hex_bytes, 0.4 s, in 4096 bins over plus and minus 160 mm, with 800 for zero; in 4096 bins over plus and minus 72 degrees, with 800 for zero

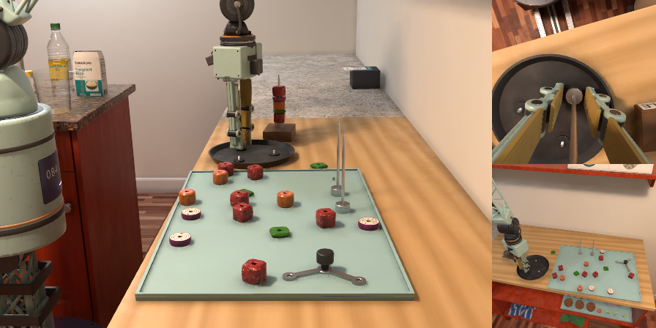R -25 389 1471, 0 100 0, 46 1 89, 37. Base. Camera 1308, -1 30 95, 100 3 0

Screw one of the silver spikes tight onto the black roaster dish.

800800800800800800FCA800800800
